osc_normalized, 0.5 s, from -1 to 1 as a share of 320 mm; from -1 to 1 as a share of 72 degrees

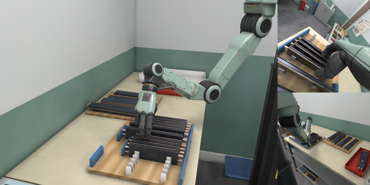R 546 442 928, 2 1 -100, 10 99 2, 56, tips 19 18 149, 31 93 150, 8 94 150, -13 49 78. Base. Camera 416 1432 1443, 16 -93 -33, -98 -18 2

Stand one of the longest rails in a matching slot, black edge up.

[0.168, -0.375, -0.005, -0.001, -0.017, 0.005, -0.30, 0.000, -0.014, 0.000, 0.000, 0.017, 0.000, 0.000, 0.016, 0.000, 0.000, -0.003, 0.004, 0.000, 0.000, 0.000]
